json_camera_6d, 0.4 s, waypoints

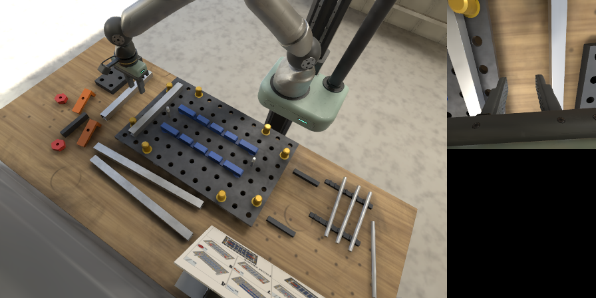R -313 -223 912, -7 49 87, -85 -49 21, 39. Base. Camera 807, 7 -49 -87
{"arm": {"position": [-0.313, -0.223, 0.912], "rotation": [-0.527, 0.721, -0.450, -0.847, -0.490, 0.207], "gripper": 0.039}, "base": [0.000, 0.000, 0.000]}

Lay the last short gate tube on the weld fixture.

{"arm": {"position": [-0.370, -0.251, 0.944], "rotation": [-0.517, 0.730, -0.447, -0.853, -0.484, 0.197], "gripper": 0.039}, "base": [0.000, 0.000, 0.000]}
